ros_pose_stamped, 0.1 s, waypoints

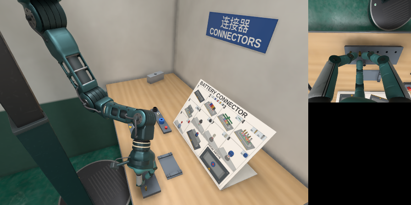R 108 -458 859, 0 0 -100, 80 60 0, 13, tips 0 -15 153, 13 7 153, -13 7 153. Base. Camera -83 -735 1432, 56 60 -56, 72 -69 -2
pose: {position: {x: 0.1078, y: -0.4582, z: 0.8590}, orientation: {x: -0.449, y: -0.893, z: 0.000, w: 0.002}}
gripper: {position: 0.0133}
thumb: {thumb_x: 0.0000, thumb_y: -0.0152, thumb_z: 0.1528}
index: {index_x: 0.0130, index_y: 0.0075, index_z: 0.1525}
middle: {middle_x: -0.0128, middle_y: 0.0074, middle_z: 0.1527}
base: {forward: 0.0000, left: 0.0000, turn_left: 0.000}

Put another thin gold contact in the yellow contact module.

pose: {position: {x: 0.1075, y: -0.4577, z: 0.8430}, orientation: {x: -0.449, y: -0.893, z: 0.001, w: 0.002}}
gripper: {position: 0.0125}
index: {index_x: 0.0132, index_y: 0.0070, index_z: 0.1526}
middle: {middle_x: -0.0131, middle_y: 0.0074, middle_z: 0.1528}
base: {forward: -0.0001, left: 0.0000, turn_left: 0.000}
